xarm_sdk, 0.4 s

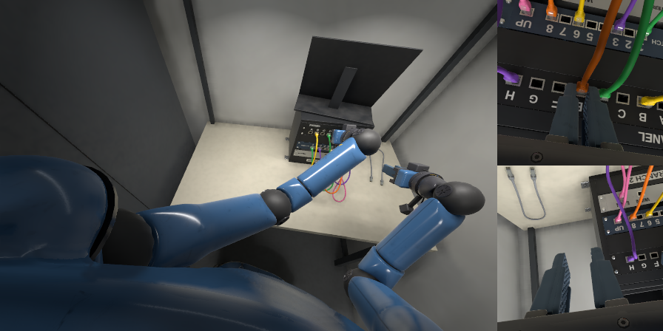R 587 -341 239, 78 13 -62, -17 99 0, 26. L 705 -155 236, 77 12 -63, -16 99 -1, 11. Base. Camera 100 23 742, 56 19 -81, 32 -95 0
right.set_servo_cartesian([586.9, -341.4, 239.1, -179.9, 52.0, -170.2])
right.set_gripper_position(232)
left.set_servo_cartesian([704.8, -155.1, 235.8, -179.2, 50.9, -170.0])
left.set_gripper_position(99)
base.move(0.0, 0.0, 0.0)

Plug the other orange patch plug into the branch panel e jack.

right.set_servo_cartesian([586.6, -341.5, 239.1, -179.8, 52.0, -170.2])
left.set_servo_cartesian([703.3, -155.8, 236.9, -178.9, 59.6, -169.8])
left.set_gripper_position(50)
base.move(0.0, 0.1, 0.0)
